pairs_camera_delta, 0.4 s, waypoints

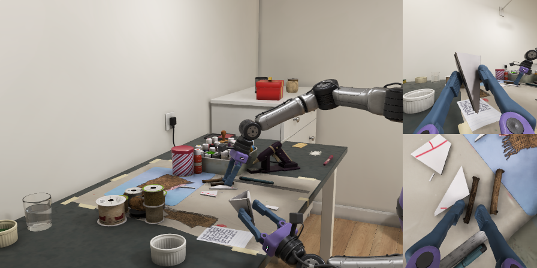R 99 175 1656, -38 92 13, -18 -21 96, 22. L 125 196 1120, -62 -56 55, 78 -36 52, 33. Camera 550, -2 -98 -22

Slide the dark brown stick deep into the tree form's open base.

R: position x=+1 y=+2 z=+1 rotation rx=+0.4 ry=+0.0 rz=-0.2 grip=-14 | L: position x=+0 y=+0 z=+0 grip=-1
